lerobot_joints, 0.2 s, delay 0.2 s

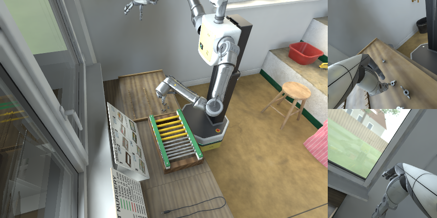R joints -12 128 29 112 -102 43 -115, 589 -354 492, 43 0 -90, 89 -15 43, 104, tips 9 -10 133, 25 112 135, 7 113 135, -11 113 131. L joints 29 48 -35 116 84 -77 -45, 510 177 57, 0 0 -100, 13 99 0, 4, tips 16 -36 134, 17 -65 135, 7 -47 81, -11 -44 71. Torso joints 731. Base. Camera 810 1207 1101, -20 -66 -73, -96 28 0
{"right_j1.pos": -12.4, "right_j2.pos": 127.7, "right_j3.pos": 28.7, "right_j4.pos": 111.6, "right_j5.pos": -101.8, "right_j6.pos": 42.8, "right_j7.pos": -114.8, "right_grip.pos": 100, "right_thumb_x.pos": 8.7, "right_thumb_y.pos": -10.1, "right_thumb_z.pos": 133.0, "right_index_x.pos": 24.9, "right_index_y.pos": 112.3, "right_index_z.pos": 134.9, "right_middle_x.pos": 6.5, "right_middle_y.pos": 112.7, "right_middle_z.pos": 135.3, "right_ring_x.pos": -11.4, "right_ring_y.pos": 113.2, "right_ring_z.pos": 131.3, "left_j1.pos": 29.4, "left_j2.pos": 48.2, "left_j3.pos": -35.0, "left_j4.pos": 116.3, "left_j5.pos": 84.1, "left_j6.pos": -77.0, "left_j7.pos": -44.6, "left_grip.pos": 4, "left_thumb_x.pos": 16.1, "left_thumb_y.pos": -35.9, "left_thumb_z.pos": 134.1, "left_index_x.pos": 16.7, "left_index_y.pos": -65.2, "left_index_z.pos": 135.5, "left_middle_x.pos": 7.0, "left_middle_y.pos": -47.3, "left_middle_z.pos": 80.6, "left_ring_x.pos": -10.6, "left_ring_y.pos": -43.6, "left_ring_z.pos": 71.0, "t1.pos": 730.7, "forward.pos": 0.0, "left.pos": 0.0, "turn_left.pos": 0.0}

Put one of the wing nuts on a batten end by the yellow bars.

{"right_j1.pos": -12.4, "right_j2.pos": 127.7, "right_j3.pos": 28.7, "right_j4.pos": 111.6, "right_j5.pos": -101.7, "right_j6.pos": 42.8, "right_j7.pos": -114.9, "right_grip.pos": 100, "right_thumb_x.pos": 8.8, "right_thumb_y.pos": -9.9, "right_thumb_z.pos": 133.1, "right_index_x.pos": 24.9, "right_index_y.pos": 112.2, "right_index_z.pos": 134.9, "right_middle_x.pos": 6.5, "right_middle_y.pos": 112.7, "right_middle_z.pos": 135.4, "right_ring_x.pos": -11.4, "right_ring_y.pos": 113.0, "right_ring_z.pos": 131.4, "left_j1.pos": 28.5, "left_j2.pos": 47.8, "left_j3.pos": -35.7, "left_j4.pos": 115.2, "left_j5.pos": 83.2, "left_j6.pos": -76.2, "left_j7.pos": -46.0, "left_grip.pos": 4, "left_thumb_x.pos": 16.4, "left_thumb_y.pos": -35.7, "left_thumb_z.pos": 134.2, "left_index_x.pos": 16.9, "left_index_y.pos": -65.3, "left_index_z.pos": 135.1, "left_middle_x.pos": 6.9, "left_middle_y.pos": -47.2, "left_middle_z.pos": 80.6, "left_ring_x.pos": -10.6, "left_ring_y.pos": -43.5, "left_ring_z.pos": 71.4, "t1.pos": 730.6, "forward.pos": 0.0, "left.pos": 0.0, "turn_left.pos": 0.0}
